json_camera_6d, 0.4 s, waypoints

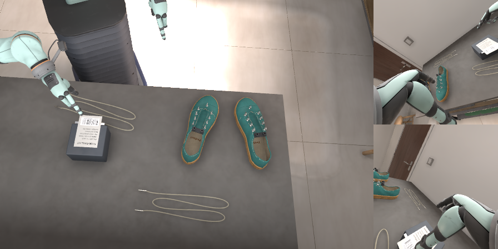R -330 -67 890, 38 50 78, 38 68 -63, 59, tips 13 -9 104, 13 87 104, 5 37 62. L -86 -304 896, -7 38 92, -37 -87 34, 59, tips 13 9 104, 13 -87 104, 5 -37 63. Base. Camera 1014, 6 -39 -92
{"right": {"position": [-0.330, -0.067, 0.890], "rotation": [0.845, -0.530, -0.068, 0.377, 0.681, -0.628], "gripper": 0.059, "thumb": [0.013, -0.009, 0.104], "index": [0.013, 0.087, 0.104], "middle": [0.005, 0.037, 0.062]}, "left": {"position": [-0.086, -0.304, 0.896], "rotation": [-0.928, 0.316, -0.197, -0.366, -0.868, 0.335], "gripper": 0.059, "thumb": [0.013, 0.009, 0.104], "index": [0.013, -0.087, 0.104], "middle": [0.005, -0.037, 0.063]}, "base": [0.000, 0.000, 0.000]}

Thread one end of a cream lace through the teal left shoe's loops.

{"right": {"position": [-0.329, -0.065, 0.890], "rotation": [0.846, -0.528, -0.075, 0.366, 0.678, -0.637], "gripper": 0.030, "thumb": [0.013, 0.011, 0.091], "index": [0.013, 0.067, 0.092], "middle": [0.005, 0.037, 0.062]}, "left": {"position": [-0.155, -0.274, 0.925], "rotation": [-0.961, 0.188, -0.203, -0.249, -0.907, 0.340], "gripper": 0.030, "thumb": [0.013, -0.011, 0.091], "index": [0.013, -0.067, 0.092], "middle": [0.005, -0.037, 0.063]}, "base": [0.000, 0.000, 0.000]}
